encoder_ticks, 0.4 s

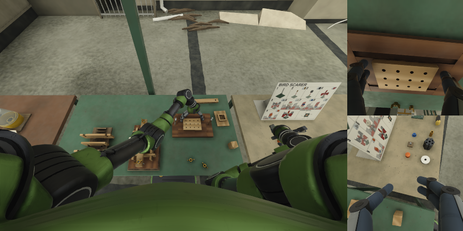R joints 65 -9 137 36 -91 98, 303 -560 242, 16 -50 -85, -95 -31 0, 50, tips 0 -34 146, 12 33 147, -12 33 147. L joints -31 31 53 43 -77 119, 505 -139 44, -28 -1 -96, 0 -100 1, 126, tips 0 82 142, 12 -81 142, -12 -81 143. Torso joints 708. Base. Head 0 62. Camera 98 -2 875, 47 0 -88, 0 -100 0
2784,1946,3601,2457,1015,3164,50,0,-34,146,12,33,147,-12,33,147,1700,2405,2651,2538,1167,3406,126,0,82,142,12,-81,142,-12,-81,143,708,0,0,2048,2049,2752

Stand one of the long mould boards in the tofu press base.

2784,1946,3602,2457,1015,3165,50,0,-34,145,12,33,146,-12,33,146,1759,2343,2869,2497,1078,3507,118,0,67,146,12,-68,147,-12,-65,147,708,0,0,2048,2049,2752
